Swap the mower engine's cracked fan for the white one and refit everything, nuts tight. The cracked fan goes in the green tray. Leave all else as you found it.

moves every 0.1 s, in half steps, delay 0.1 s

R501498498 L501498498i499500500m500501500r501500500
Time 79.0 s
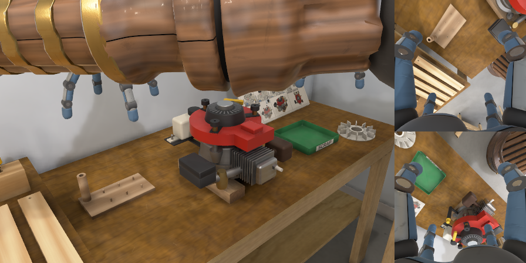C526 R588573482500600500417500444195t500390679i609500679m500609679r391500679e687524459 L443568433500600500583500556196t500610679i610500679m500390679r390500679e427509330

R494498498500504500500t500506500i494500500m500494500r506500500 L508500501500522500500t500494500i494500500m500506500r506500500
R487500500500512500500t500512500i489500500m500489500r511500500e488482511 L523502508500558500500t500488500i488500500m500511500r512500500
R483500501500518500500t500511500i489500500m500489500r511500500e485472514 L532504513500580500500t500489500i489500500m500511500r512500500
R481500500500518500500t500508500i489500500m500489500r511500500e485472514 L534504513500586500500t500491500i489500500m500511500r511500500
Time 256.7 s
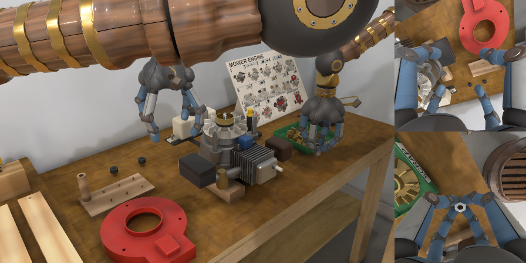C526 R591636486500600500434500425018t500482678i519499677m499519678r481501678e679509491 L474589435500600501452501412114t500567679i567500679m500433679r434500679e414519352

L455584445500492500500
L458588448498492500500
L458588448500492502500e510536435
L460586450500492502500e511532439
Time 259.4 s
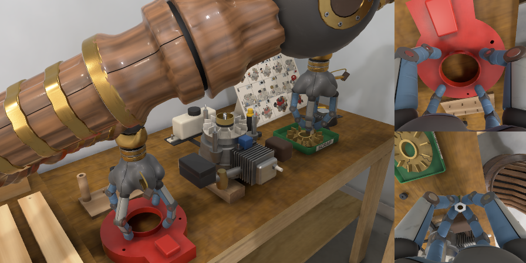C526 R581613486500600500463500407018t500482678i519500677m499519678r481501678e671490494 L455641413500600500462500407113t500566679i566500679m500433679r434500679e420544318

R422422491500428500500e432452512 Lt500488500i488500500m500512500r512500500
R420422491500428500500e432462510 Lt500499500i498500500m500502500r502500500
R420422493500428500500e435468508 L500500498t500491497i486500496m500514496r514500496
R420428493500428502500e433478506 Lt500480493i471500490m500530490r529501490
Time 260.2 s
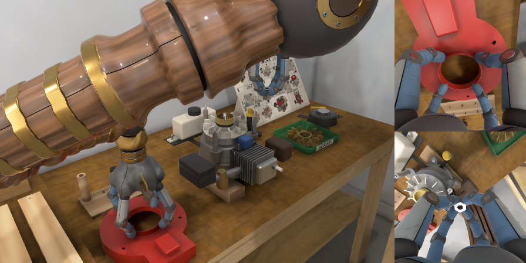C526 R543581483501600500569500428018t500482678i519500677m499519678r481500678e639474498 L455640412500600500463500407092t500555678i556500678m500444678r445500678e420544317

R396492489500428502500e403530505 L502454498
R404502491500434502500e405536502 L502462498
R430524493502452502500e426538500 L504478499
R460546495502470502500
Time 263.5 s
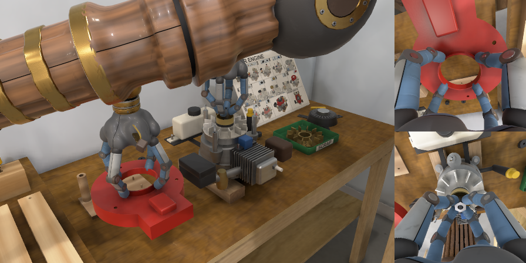C526 R514597480500600500592500460018t500482677i519500677m500519678r481500678e611491501 L455608413500600500463500407092t500555678i556500678m500444678r445500678e415527317

R504500499500590500500e492498498 L501420513
R504500499500590500500 L500422527
R502500498500590498500e490496498 L497424551
R502500498500590500500e489490495 L495428571
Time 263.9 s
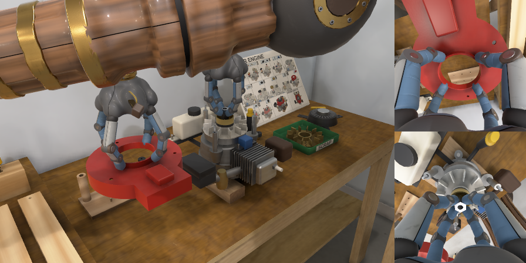C526 R514597481499600500545500411018t500482677i519500677m500519678r481500678e610490500 L454591416500600500463500407092t500555678i556500678m500444678r445500678e413518320

R502500498500590500500 L494434576e492460582
R504500499500590500500 L497442571
R504500499500590500500e492498498 L498454555
R502500498498590500500 L499468534
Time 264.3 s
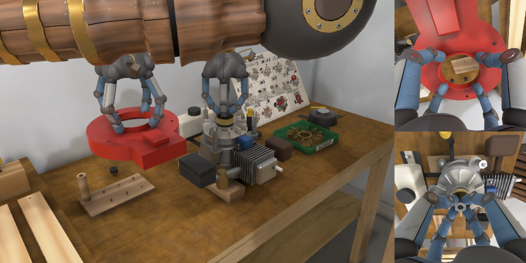C526 R514597481500600501477500403018t500482677i519500677m500519678r481500678e609487500 L453576432500600500463500407091t500555678i556501678m500444678r445501678e411509336

R502500498498590500500e490496498 L500482516
R502500498500590500500 L503492505
R502500498500590500500e494498499
R502500498500590502500
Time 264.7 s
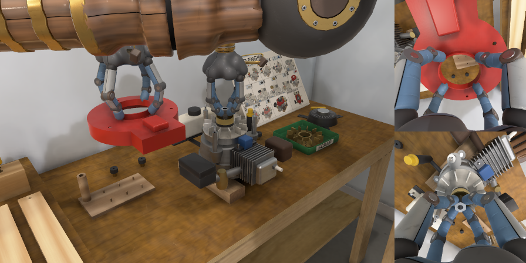C526 R514597481500600500420500440018t500482677i519500677m500519678r481500678e608485499 L453572437500600500463500407091t500555678i556501678m500444678r445501678e411507341

R502500498500590500500e496498499 Lm501537486r537499486
R502500498500590500500e489490495
R502500498500592500500
R502500498500592502500e496498499
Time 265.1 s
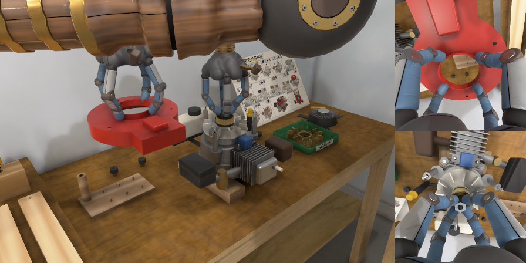C526 R514597481501600500400500506018t500482677i519500677m500519678r481500678e607483499 L453573437500600500462500407091t500555678i556501678m501444678r445501678e411507341

R502500498500590502500e493490496
R502500498500590502500t499524484r534492475
R502500498500590500500e494498499 L502496498
R502500498500590500500e489490495
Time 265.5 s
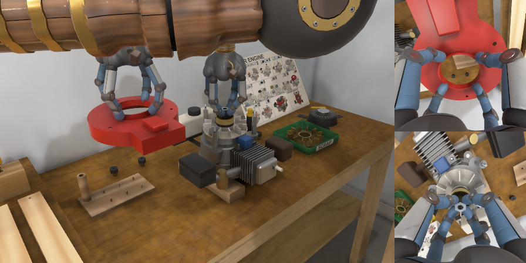C526 R514597480500600500428500569018t500482677i519500677m500519678r481500678e606480498 L453573437500600500462500407091t500555678i556501678m501444678r445501678e411507341

R502500498500590502500
R502500498500590502500e493492496
R502500498500590500500
R502500498500590500500e491492496
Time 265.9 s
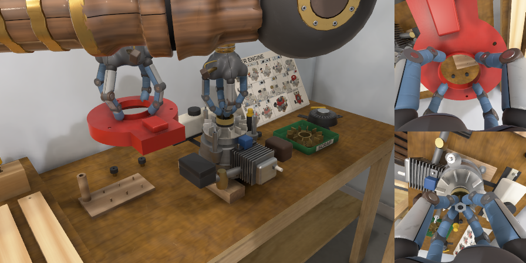C526 R514597480500600500489500599018t500482677i519500677m500519678r481500678e605477497 L453572437500600500463500407091t500555678i556501678m501444678r445501678e411507341

R504500499502590500500 Li462499485m500538486r537499486
R504500499502584500500e489488494
R504500499500550502500
R504500499500516502500
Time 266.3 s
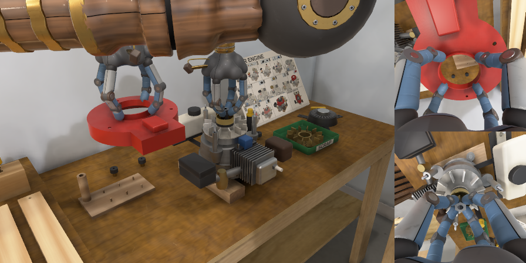C526 R514597480501600500554500584018t500482677i519500677m500519678r481500678e603474496 L453573437500600500463500407091t500555678i556501678m501444678r445501678e411507341

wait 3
Rt499524484r534491475
hold
L505498497
hold
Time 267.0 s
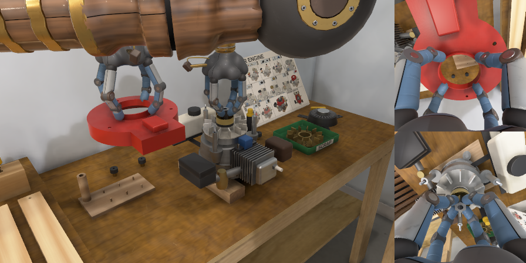C526 R514597480500600500560500580018t500482677i519500677m500519678r481500678e603473496 L453572437500600500462500407091t500555678i556501678m501444678r445501678e411507341

Rt499524484 L502496498
Rt499524484
Rt499524484
Rt499513492i484503491m502481489r519496489
R502498498500498500500t500501500i499500500m500499500r501500500
Rt500499500i501500500m500501500r499500500 Lr537498486
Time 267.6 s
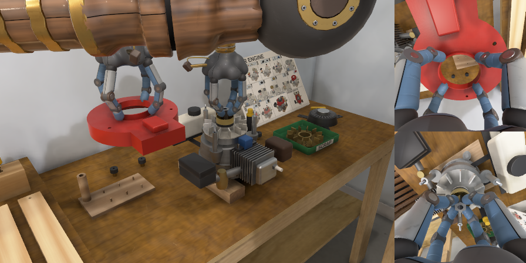C526 R514597480500600500560500580019t500481678i520500677m500520678r481500678e603473496 L453573436500600500463500407091t500555678i556501678m501444678r445501678e411507341

Rt500499500i501500500m500501500r499500500
R504500499500478500500t500498499i501500499m500501499r499499499
R504500499500440500500t500498499i502500499m500502499r498499499e499514504
R502498500502416500500t500494500i506500500m501506500r494499500
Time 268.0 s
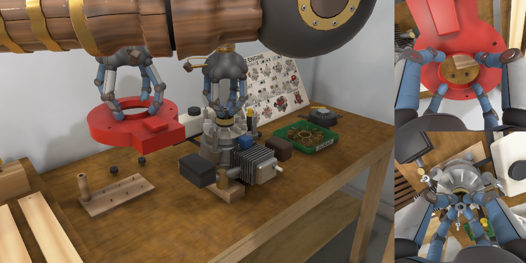C526 R514597480500600499548500588024t500478678i522500678m499522678r479500678e604474496 L453573436500600500462500407091t500555678i556501678m501444678r445501678e411507341

R502498500502410500500t500493501i507500501m501507501r494500501e503522507
R504498499500412500500t500495501i504500501m501505501
R502498498500410500500i502500501m500502501e507524508
R502498498500410500500e501518504
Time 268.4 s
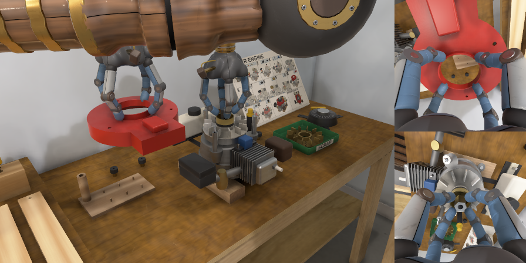C526 R514597480500600500481500598037t500471679i528500678m500529679r473500678e605477497 L453573436500600500462500407091t500555678i556501678m501444678r445501678e411507341

R502498498500410500500r499500500
R502498498500410500500e503518505
R502498500500410500500
R502498500500410500500e503518505
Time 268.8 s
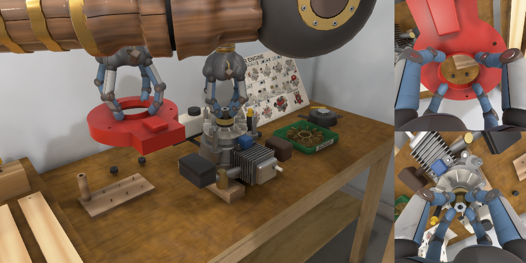C526 R514597480500600500422500563038t500471679i528500679m500529679r472500678e607480498 L453573436500600500462500407091t500555678i556501678m501444678r445501678e411507341

R504500499500412500500
R502498498500412500500e498512502
R502498498500410500500 Li462498485m499538485r537497486
R502498498500410500500e498512502
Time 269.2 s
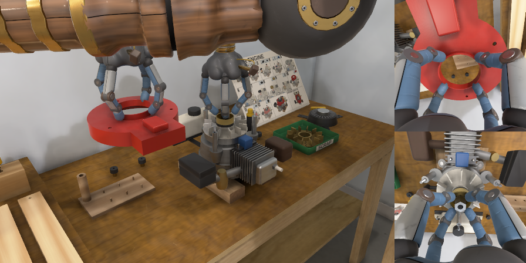C526 R514597481500600500400500499038t500471679i528500679m500529679r472500678e608483499 L453573436500600500462500407091t500555678i556501678m501444678r445501678e411507341

R504498499500410500500
R504498499502410500500e500514502
R502500498500410500500
R502498498500410500500e498512502
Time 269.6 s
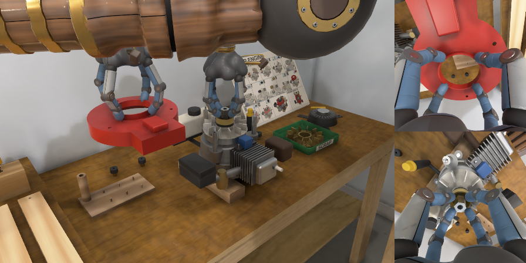C526 R514597480500600500424500435038t500471679i528500679m500529679r472500678e609485499 L453573436500600500462500407091t500555678i556501678m500444678r445501678e411507341

R502498498500412500500
R502498498500412500500e500510502
R504498499500410500500
R504498501500410502500e502512502
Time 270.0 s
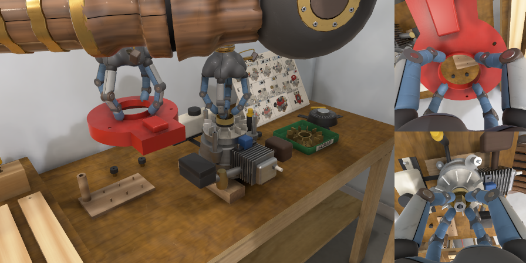C526 R514596480500600500483500401038t500471679i528500679m500529679r472500678e609488500 L453573436500600500462500407091t500555678i556501678m500444678r445501678e411507341

R502498498500410502500
R502498498502410500500e500512502
R502498498502410500500e500512502
R502498498500410500500e498506500
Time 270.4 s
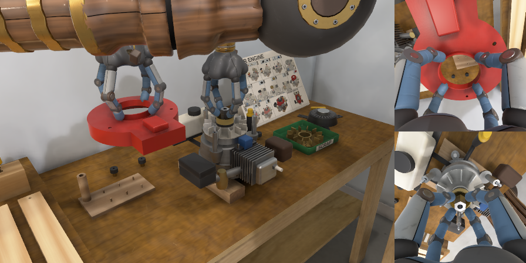C526 R514596480500600500551500414038t500471679i528500679m500529679r472500678e610490500 L453573436500600500462500407091t500555678i556501678m500444678r445501678e411507341

R504498499500410500500
R504498499500410500500e500514502
R502498498500412500500e498508502
R502500498500432500500t500505500i495500500m500494499r505500500
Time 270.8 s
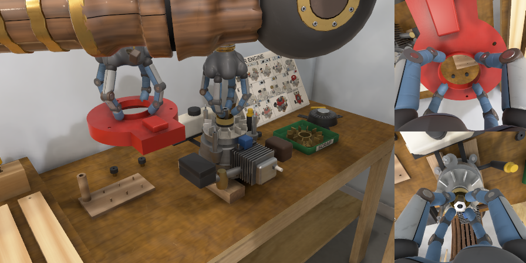C526 R514596480500600500594500466038t500471679i528500679m500529679r472500678e611491501 L453572436500600500463500407091t500555678i556501678m500444678r445501678e411507341

Rt500511500i489500500m500488499r510500500
Rt500512500i488500500m500488500r511500500
Rt500502499i496500498m500496498r504500498
R502498498500522500500t500509493i485500490m500485490r514500491
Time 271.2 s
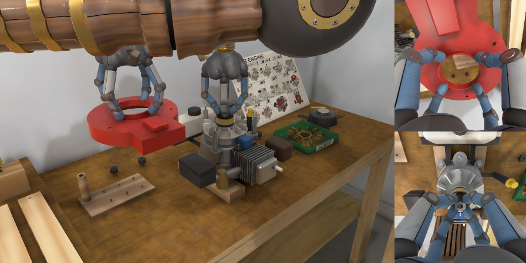C526 R514596480500600500599500487021t500480680i521500680m500521680r479500680e610492501 L453573436500600500462500407091t500555678i556501678m500444678r445501678e411507341

R502500498500558502500t500519487i472500480m500472480r527500481e496500499
R502496498500582502500t500524484i465501475m500466476r534499476
R502494498500590500500e494496499 Lr537496486
R502494498500590500500i467502477
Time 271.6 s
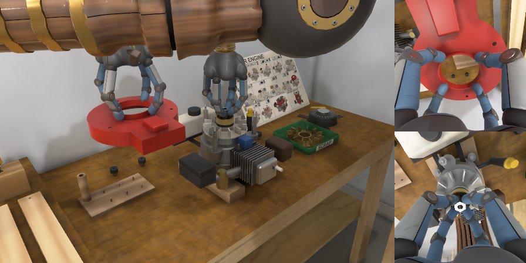C526 R514597480500600500583500444018t500481677i519498677m499518677r481501677e611491501 L453573437500600500462500407091t500555678i556501678m500444678r445501678e411507341

R502494498500590500500t500522486r532498478e494494499
R504494499500590500500
R502494498500590500500i467503477e493490496
R502494498500590500500
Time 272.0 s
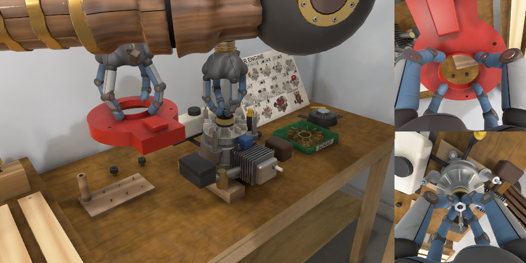C526 R514597480500600500528500404018t500481677i519499677m499518677r481501677e610490500 L453573436500600500463500407091t500555678i556501678m500444678r445500678e411507341

R502494498500590500500e494496499
R504494499500590500500m501468478r532497478
R504494499500590500500e493490496
R504494499500590500500
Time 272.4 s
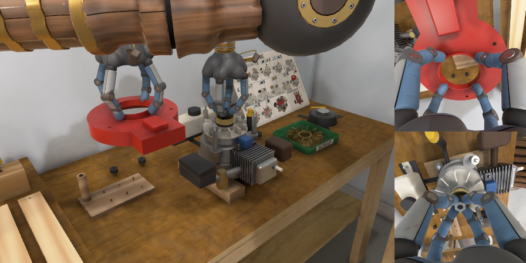C526 R514597480500600500459500409018t500481677i519499677m499518677r481501677e609488500 L453573437500600500462500407091t500555678i556501678m500444678r445500678e411507341

R502494498500590500500e494496499
R502494498500590500500
R504494499500590500500e489490495
R504494499500590500500
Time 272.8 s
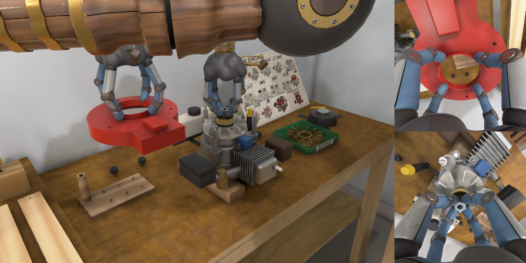C526 R514597480500600500410500456018t500481677i519499677m499518677r481501677e609486500 L453573436500600500462500407091t500555678i556501678m500444678r445500678e411507341

R502494498500590500500e491492496
R502494498500590500500i467504477m502468478r532496478
R504494499500590500500e494494499
R502494498500590500500e491488496
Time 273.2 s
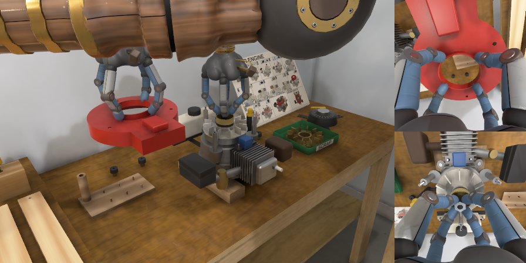C526 R514597481500600500403500524018t500481677i519499677m499518677r481501677e607483499 L453573436500600500462500407091t500555678i556501678m500444678r445500678e411507341

R502494498500590500500
R502494498500590500500e495492497
R504494499500590500500
R502494498500590500500e493488496
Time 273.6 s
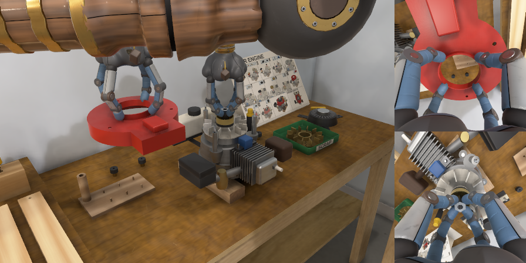C526 R514597481501600500441500581018t500481677i519499677m499518677r481501677e606480498 L453573437500600500462500407091t500555678i556501678m500444678r445500678e411507341

R502494498500590502500
R502494498500590500500m503468477r532495477e489486494
R502494498500590500500
R502494498502590500500e489486494
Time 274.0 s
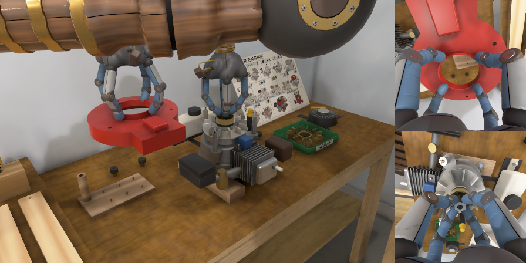C526 R514597481501600500506500600018t500481677i519499677m499518677r481500677e605477497 L453573436500600500462500407091t500555678i556501678m500444678r445500678e411507341

R502494498500590500500
R502494498500568500500e493492496
R502494498500532502500
hold
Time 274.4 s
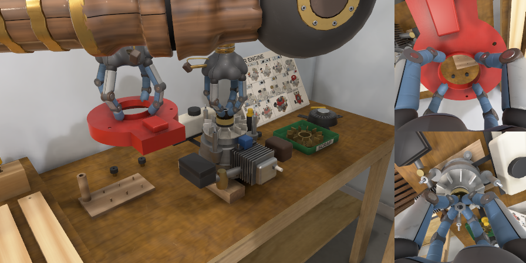C526 R514597481501600500559500581018t500481677i519499677m499518677r481500677e603474496 L453573437500600500462500407091t500555678i556501678m501444678r445500678e411507341

hold
R502494498500498500500t500517490i474503484m503475484r525497484
R502492498500496500500t500506497i491501495m501491495r509498495
Rt500499500i501500500m500501500r499500500
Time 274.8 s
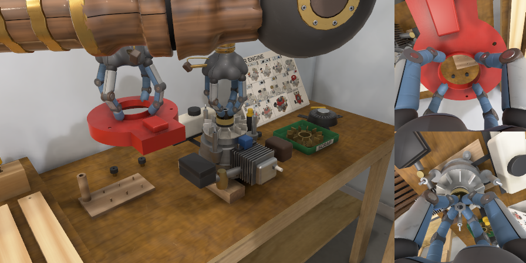C526 R514597481500600500559500580018t500481677i520499677m499519677r481500677e603474496 L453573437500600500462500407091t500555678i556501678m500444678r445500678e411507341

R502494498502492500500t500499500i501500500m500501500r499500500
R502494498502462500500t500498499i501500499m500501499r499500499
R504496499500428500500t500498499i502500499m501501499r499500499e501516504
R504500499498412500500t500497500i504500500m501502499r497500500
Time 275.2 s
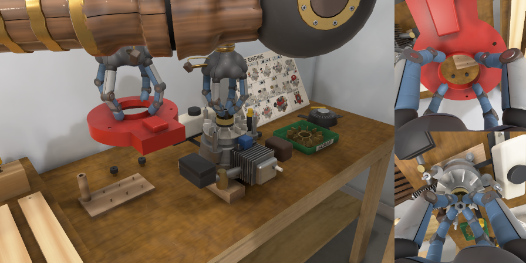C526 R514596480500600500541500591025t500478677i521499677m498522678r478501677e604474496 L453573436500600500463500407091t500555678i556501678m501444678r445500678e411507341

R502500498500410500500t500497500r497500500e505524507 Lt500476492i462497485m500539485r537495486
R504500499500410500500t500499500r498500500
R502498498500410500500t500499500i502500500m501502500r498500500e505522507
R504500499500410500500t500498501i502501501m501503501r497500501e501516504
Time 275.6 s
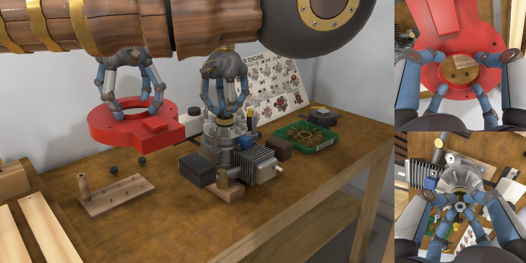C526 R514596480500600500473500596029t500475677i525499677m499524677r476501677e606478497 L453573436500600500463500407091t500555678i556500678m501444678r445500678e411507341

R504498499500410500500i503501501m501504501
R502498498500410500500t500498501m500503501r498499501e503520505
R502498500500410500500t500498501m500502501
R502500498500410500500r499500501e501518504
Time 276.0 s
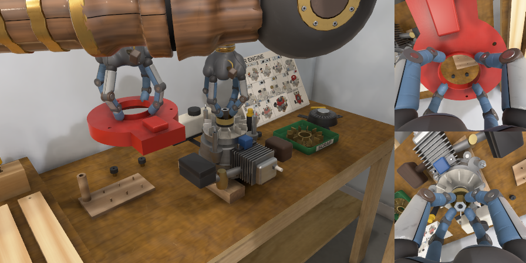C526 R514596480500600500417500556034t500473678i527500678m500527678r473500678e607481498 L453573436500600500462500407091t500555678i556500678m501444678r445500678e411507341

R502500498500412500500r499500501
R502498498500412500500e500512502
R504498499500410500500
R502498498500410500500e498512502
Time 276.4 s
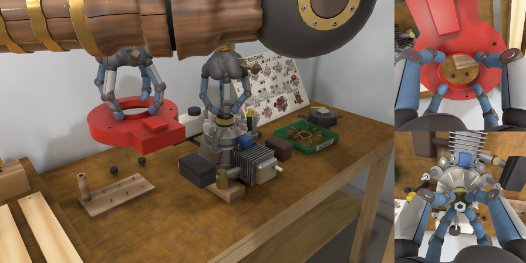C526 R514596480500600500400500490036t500472679i528500678m500528678r472500679e608484499 L453573436500600500462500407091t500555678i556500678m501444678r445500678e411507341

R502500498500410500500
R502498500502410500500e500512502
R504498499500410502500
R504498499500410500500e502512502
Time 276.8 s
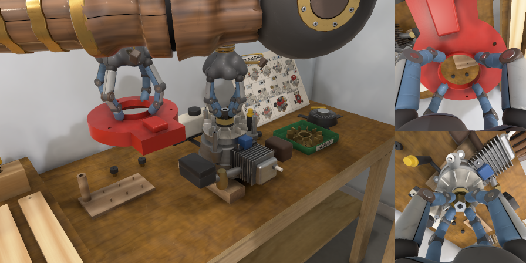C526 R514596481500600500430500428036t500472679i528500678m500528679r472500679e609486500 L453573436500600500462500407091t500555678i556500678m501444678r445500678e411507341

R504500499500410500500
R502498498500410500500e498512502
R502498498500412500500
R502498500502412500500e498510502
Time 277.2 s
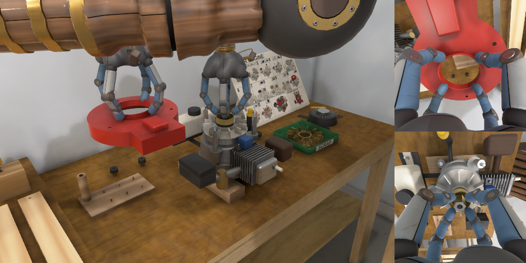C526 R514596480500600500492500400036t500472679i528500678m500528679r472500679e610488500 L453573436500600500462500407091t500555678i556500678m501444678r445500678e411507341

R502500500500410502500e498506500
R502498498500410500500
R502498498500410500500e500512502
R502498498500410500500
